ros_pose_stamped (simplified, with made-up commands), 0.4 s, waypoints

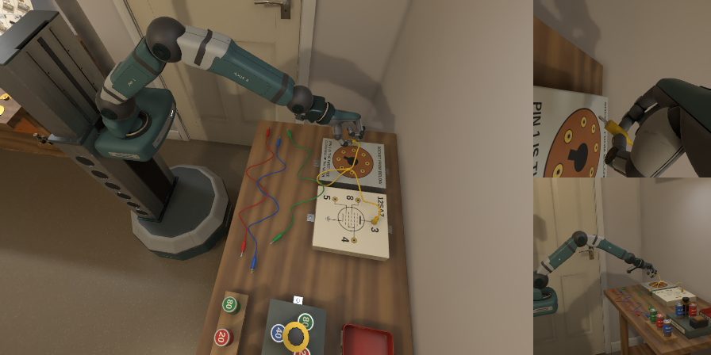R 826 -8 887, 48 -45 -75, 78 61 14, 0, tips 18 35 105, 19 54 108, 7 44 63. Base. Camera 675 -560 1556, -13 50 -85, 98 17 -5
pose: {position: {x: 0.8256, y: -0.0084, z: 0.8865}, orientation: {x: 0.433, y: 0.829, z: -0.092, w: 0.340}}
gripper: {position: 0.0000}
thumb: {thumb_x: 0.0182, thumb_y: 0.0354, thumb_z: 0.1053}
index: {index_x: 0.0187, index_y: 0.0545, index_z: 0.1085}
middle: {middle_x: 0.0069, middle_y: 0.0439, middle_z: 0.0630}
base: {forward: 0.0000, left: 0.0000, turn_left: 0.000}

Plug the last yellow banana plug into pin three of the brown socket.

pose: {position: {x: 0.8784, y: -0.0195, z: 0.8763}, orientation: {x: 0.357, y: 0.817, z: -0.136, w: 0.432}}
thumb: {thumb_x: 0.0208, thumb_y: 0.0543, thumb_z: 0.0933}
index: {index_x: 0.0238, index_y: 0.0341, index_z: 0.0934}
middle: {middle_x: 0.0068, middle_y: 0.0439, middle_z: 0.0637}
base: {forward: -0.0001, left: 0.0000, turn_left: 0.000}
